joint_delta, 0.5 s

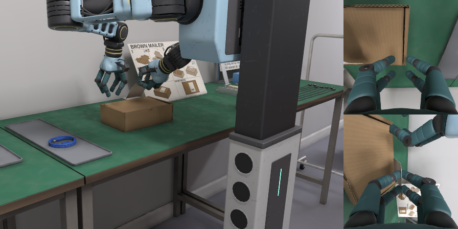R joints 74 17 -113 122 10 -103 115, 432 -18 159, 85 -5 -53, 53 -2 85, 0, tips 19 -4 129, 19 6 129, -19 6 130, -19 -4 129. L joints 82 35 -98 102 71 -75 -22, 484 101 131, 17 -1 -98, 5 100 -1, 22, tips 18 19 132, 19 -19 131, -19 -19 131, -19 19 131. Torso joints 760. Base. Camera -609 901 426, 67 -69 -27, -71 -70 3

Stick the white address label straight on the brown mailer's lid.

R498489500492502501502500t500513493i500473481m500470479r500523486 L499500500500500501500501t500500500i500500500m500500500r500501500 B500500500
